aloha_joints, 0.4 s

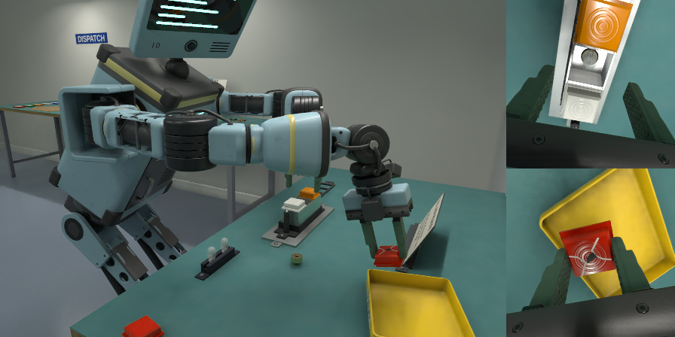R joints 123 32 -91 53 82 -75 -53, 731 -331 102, 29 -5 -96, 93 -24 29, 42. L joints 121 5 -85 80 88 -95 -29, 521 -35 115, 1 0 -100, 97 -24 1, 72. Torso joints 337. Base. Camera 668 -997 442, -28 92 -28, 96 29 0
[2.110, 0.092, -1.477, 1.400, 1.531, -1.658, -0.504, 0.66, 2.141, 0.562, -1.596, 0.932, 1.437, -1.308, -0.930, 0.38, 0.337, 0.000, 0.000, 0.000]

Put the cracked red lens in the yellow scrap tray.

[2.101, 0.094, -1.481, 1.402, 1.523, -1.650, -0.509, 0.66, 2.131, 0.562, -1.594, 0.925, 1.426, -1.282, -0.932, 0.35, 0.337, 0.000, 0.000, 0.000]
